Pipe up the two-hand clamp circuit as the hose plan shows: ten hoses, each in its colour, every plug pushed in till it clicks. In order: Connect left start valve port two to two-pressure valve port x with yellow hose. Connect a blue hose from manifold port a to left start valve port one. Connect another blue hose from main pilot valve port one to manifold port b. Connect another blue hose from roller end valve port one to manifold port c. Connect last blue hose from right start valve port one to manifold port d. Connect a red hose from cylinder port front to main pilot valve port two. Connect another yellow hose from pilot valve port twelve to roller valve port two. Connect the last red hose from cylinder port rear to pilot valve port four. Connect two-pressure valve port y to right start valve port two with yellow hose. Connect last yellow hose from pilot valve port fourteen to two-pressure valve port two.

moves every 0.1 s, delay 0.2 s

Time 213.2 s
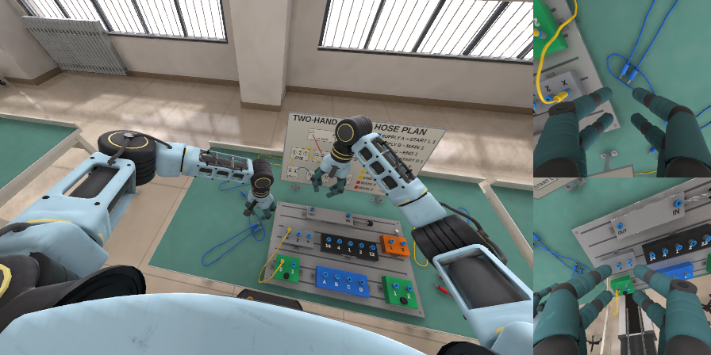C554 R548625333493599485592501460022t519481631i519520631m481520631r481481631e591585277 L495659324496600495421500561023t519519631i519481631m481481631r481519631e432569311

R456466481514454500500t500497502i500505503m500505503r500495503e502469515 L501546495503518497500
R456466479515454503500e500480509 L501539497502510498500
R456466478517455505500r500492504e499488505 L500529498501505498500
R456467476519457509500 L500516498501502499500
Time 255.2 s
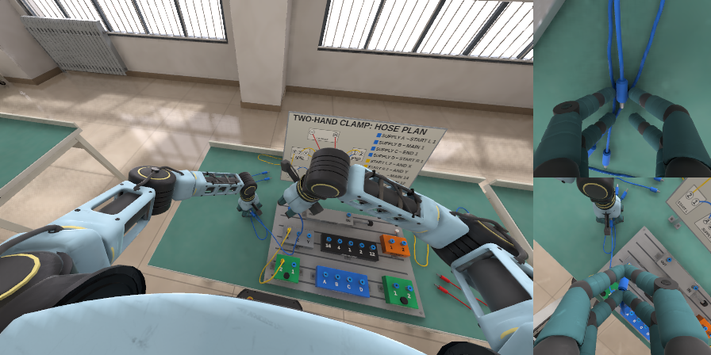C554 R519613310483596522581500559000t519498630i519506632m481506631r481495632e597584274 L482689342500600500420500440012t518514631i519486631m481485631r481516631e435586304

Lt500501500i500500499m500506500r500496501
Li500500499m500506499r500496500
Lm500506499r500495500
Lm500506500r500495500
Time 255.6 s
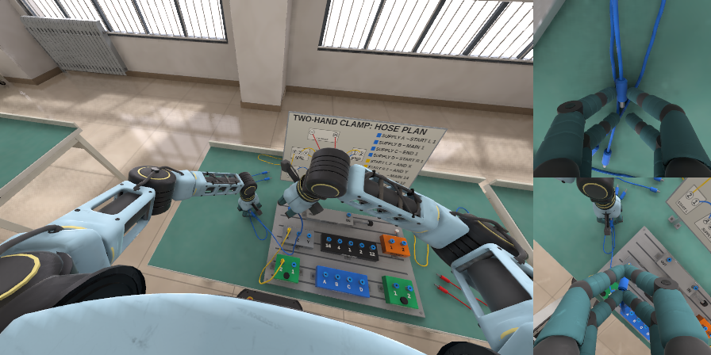C554 R519613310483596522581500559000t519498630i519506632m481506631r481495632e597584274 L482689342500600500420500440010t518513632i519486632m481491631r481511631e435586304

Lr500495500
Lm500505500r500495500
Lm500505499r500493499
Lr500492499
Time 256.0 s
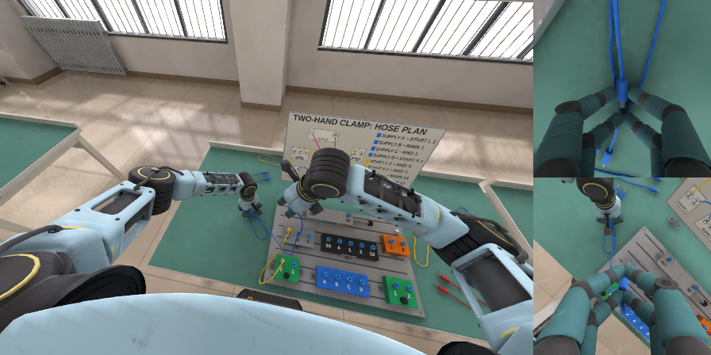C554 R519613310483596522581500559000t519498630i519506632m481506631r481495632e597584274 L482689342500600500420500440011t518514631i519486631m481495632r481508632e435586304

Lt500495498i500506498m500509496r500492496
Lt500488495i500517493m500520489r500481490
Lt500482491i500526486m500529481r500472481
Lt500481491i500528485m500531479r500470480
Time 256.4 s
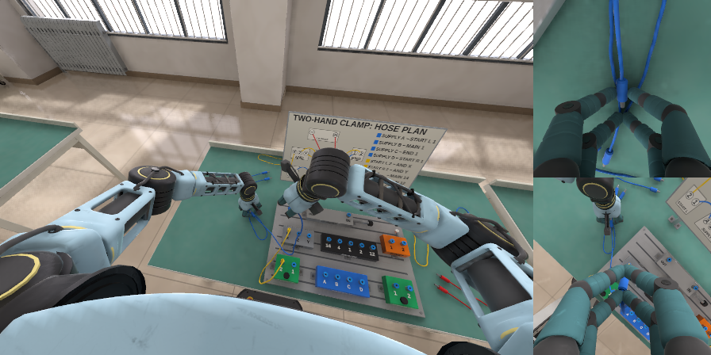C554 R519613310483596522581500559000t519498630i519506632m481506631r481495632e597584274 L482689342500600500420500440009t518512631i519487631m481495633r481507633e435586304

Lt500482491i500527485
hold
hold
hold
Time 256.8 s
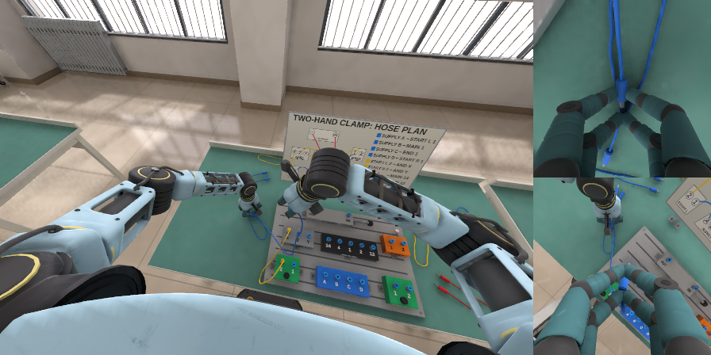C554 R519613310483596522581500559000t519498630i519506632m481506631r481495632e597584274 L482689342500600500420500440006t518510630i519489630m481496632r481506632e435586304

hold
L499499499
hold
hold
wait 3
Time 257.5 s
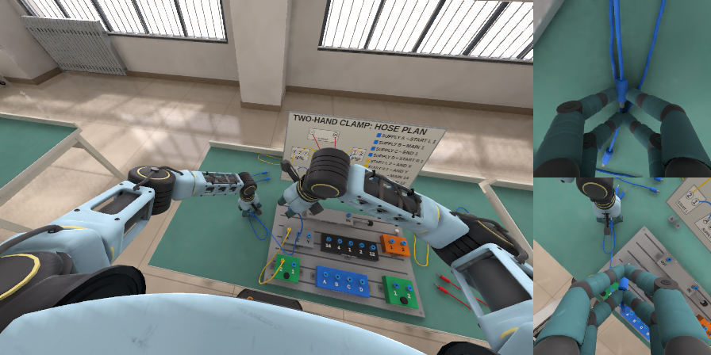C554 R519613310483596522581500559000t519498630i519506632m481506631r481495632e597584274 L482689342500600500420500440006t518510630i519489630m481496632r481506632e435586304

hold
hold
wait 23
L500491499
L500481499
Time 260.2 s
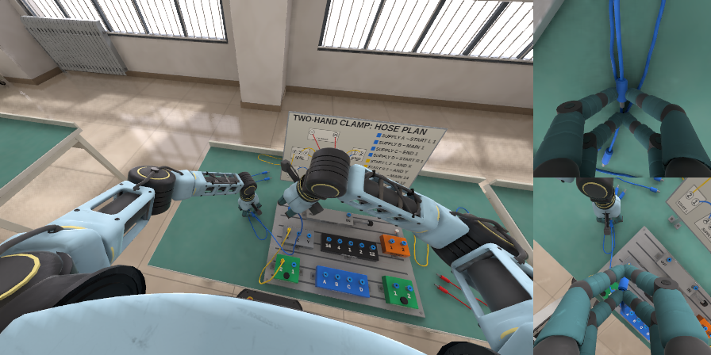C554 R519613310483596522581500559000t519498630i519506632m481506631r481495632e597584274 L482689342500600500420500440006t518510630i519489630m481496632r481506632e435586304

L500467499
R501499498500501500500 L500457498499499499500e480476508
R506498494498504498500 L501443496497498498500e476469508
R512498488495509496500 L501432494496497498500e474466507
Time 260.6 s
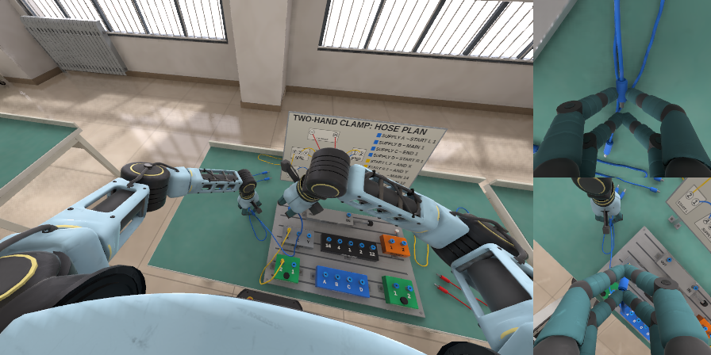C554 R519613310483596522581500559000t519498630i519506632m481506631r481495632e597584274 L482681341500600500420500440006t518510630i519489630m481496632r481506632e429580305

R523497480489516494500e509487501 L502424494496496498500e473465504
R533496472484523493500e519475501 L502421493496496498500e476466502
R544499464479530492500e529467495 L503420493495495497500e479468500
R552505458475534492500e536469484 L503420490494494496500e481470498
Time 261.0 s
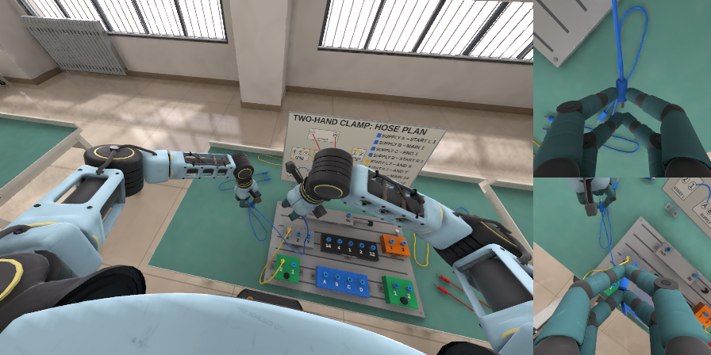C554 R525613305491598516588501547000t519498630i519506632m481506631r481495632e600580274 L482657340503600497422501437006t518510630i519489630m481496632r481506632e419568307

R555517456474535494500e538481469 L504421486492491494500e481472496
R552528457475532497500 L506424479489487491500
R541539465479525499500 L509436468485479486500
R529546474485518500500 L511451458482473480500
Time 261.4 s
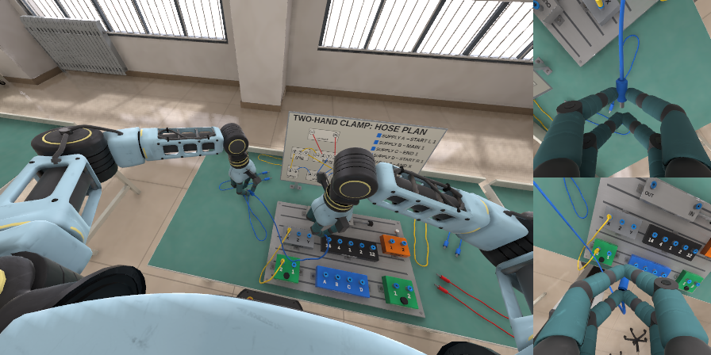C554 R545618289499599485600501503000t519498630i519506632m481506631r481495632e614573264 L484625335512599490430502428006t518510630i519489630m481496632r481506632e410557305

R518549483491511500500 L511471453481470473500
R511550489495506500500 L508487452481470468500
R506550493497503499500 L506503454483472464500
R504551494499502499500 L505514456486475462500
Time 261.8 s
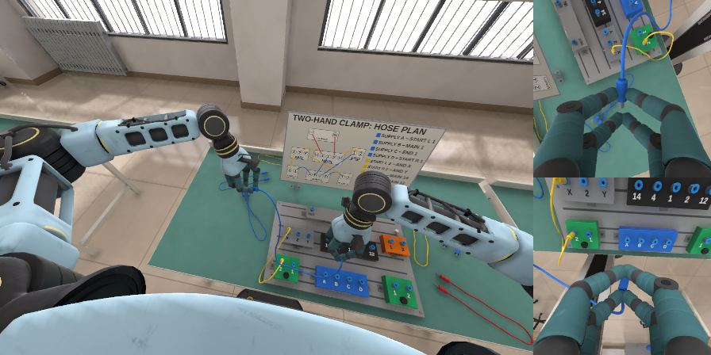C554 R554635282495596471599501486000t519498630i519506632m481506631r481495632e618577254 L489612320546587481459502409006t518510630i519489630m481496632r481506632e396558294

R504550495500501500500 L504526461490478464500
R504548495500501500500 L503537466493481469500
R504540496t500528479i500457461m500458463r500543460 L502547475496486479500
R503531498t500525482i500460466m500462469r500540466 L501553484498490487500
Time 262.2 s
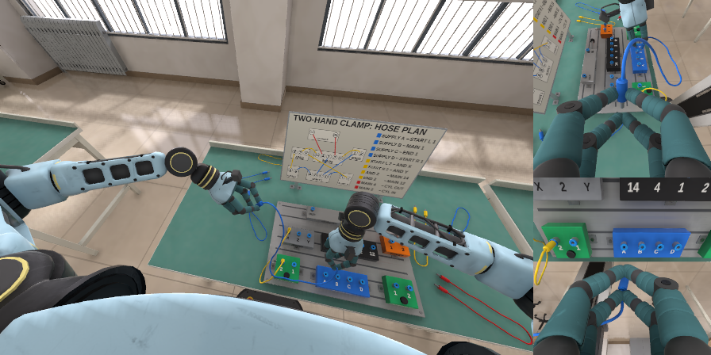C554 R556653281495595469599500484000t519498630i519506632m481506631r481495632e617582252 L493619306582556489486501401006t518510630i519489630m481496632r481506632e385562276

R502518499t500524484i500462470m500464472r500538470 L501554489499494493500e508527500
Rt500525483i500461469m500463471r500539468 L500552491500496496500
Ri500460468m500462470r500540467 L500543493
Rt500526482i500460467m500461469r500541466 L500533494
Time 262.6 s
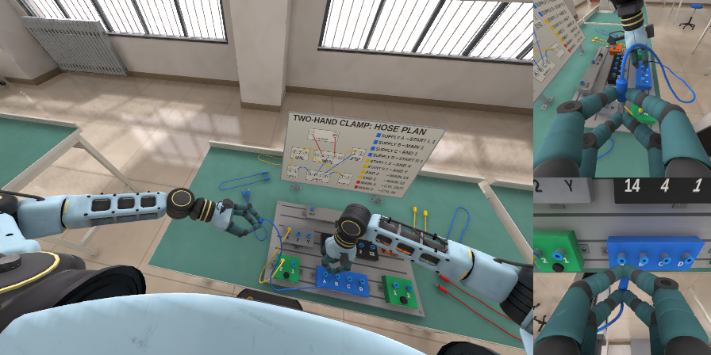C554 R556662280495595469599500483000t519497630i519506632m481506631r481495632e615585251 L493635302589545496495500400006t518510630i519489630m481496632r481506632e386571274

Rt500527481i500459465m500460467r500541464 L500518496500499500500
Rt500527480i500458464m500460466r500542463
Rt500528480i500458463m500459465r500543462
Rt500528479i500457461m500458464r500543461 L500500499
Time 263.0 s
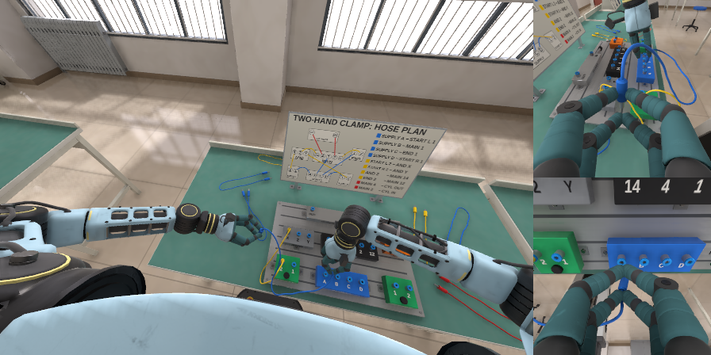C554 R556662280495595469599500483000t519498630i519506632m481506631r481495632e615585251 L493646300590544497497500400006t518510630i519489630m481496632r481506632e389577274

Rt500529478i500456460m500458462r500544459
Ri500456459m500457461r500544458 L500500499
Rt500530477i500455457m500457460r500545457
Rt500528480i500457462m500459465r500543462
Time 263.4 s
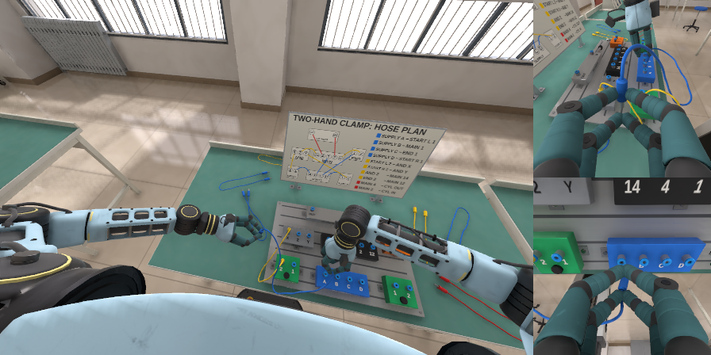C554 R556662280495595469599500483000t519498630i519506632m481506631r481495632e615585251 L493646300590544497497500400006t518510630i519489630m481496632r481506632e388577274

R499500499t500525483i500461468m500463471r500539468
Rt500522486i500464473m500466475r500536473
Rt500523485i500463472m500465474r500537471
Rt500524484i500462471m500464473r500538470
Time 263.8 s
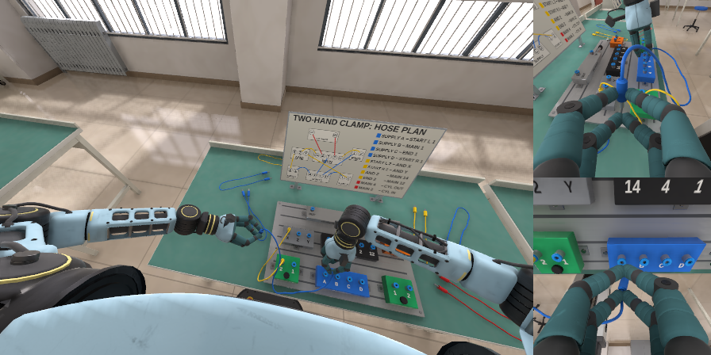C554 R556662280495595469599500483000t519498630i519506632m481506631r481495632e615585251 L493646300590544497497500400006t518510630i519489630m481496632r481506632e389577274

Ri500461470m500463472r500539469
Rt500525483i500461468m500462471r500540468
Rt500526482i500460467m500461469r500540466
Ri500459466m500461468r500541465
Rt500527481i500458465m500460467r500542464
Rt500527480i500458463m500459465r500542462
Rt500528480i500457462r500543462
Rt500529479i500457461m500458463r500544460
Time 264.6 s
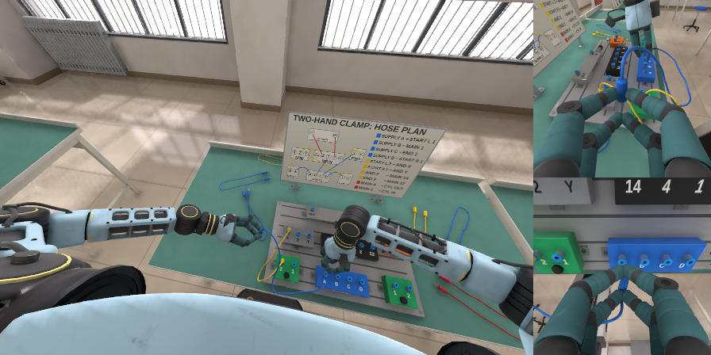C554 R556662280495595469599500483000t519498630i519506632m481506631r481495632e615585251 L493646300590544497497500400006t518510630i519489630m481496632r481506632e389577274

Rt500529478i500456459m500458462r500544459
Ri500455458m500457461r500545458
Rt500530477i500455457m500456460r500545457
Rt500531476i500454455m500456458r500546455
Ri500454454m500455457r500546453
Rt500531475
hold
